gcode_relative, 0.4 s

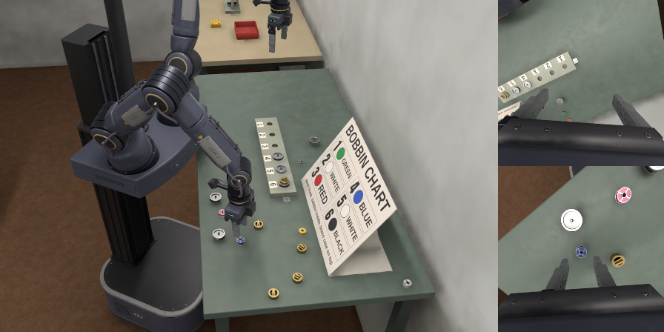R 462 -194 68, 0 0 -100, -1 100 0, 41. L 310 479 344, 0 0 -100, 0 100 0, 110. Base. Camera 889 -1094 1155, -31 70 -65, 91 41 0

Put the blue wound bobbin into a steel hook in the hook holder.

T1 G91 G1 X-0.1 Y0.6 Z-28.5
